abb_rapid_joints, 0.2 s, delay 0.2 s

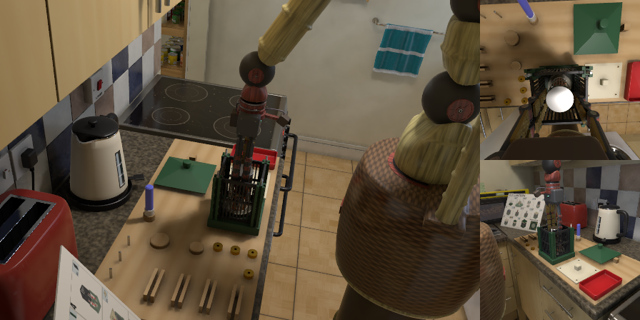R joints -19 5 41 105 0 28 4, 458 146 1079, 1 0 -100, 26 -96 0, 57. Torso joints 421. Camera 115 1074 1738, 30 -79 -54, -90 -42 11
MoveAbsJ [-18.9,5.2,40.6,105.5,-0.5,28.0,3.9], vmax, fine, tool0;
g_MoveTo 56.7;
Set_torso [420.7];

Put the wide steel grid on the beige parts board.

MoveAbsJ [-18.8,5.1,40.7,105.5,-0.1,27.8,3.5], vmax, fine, tool0;
g_MoveTo 51.2;
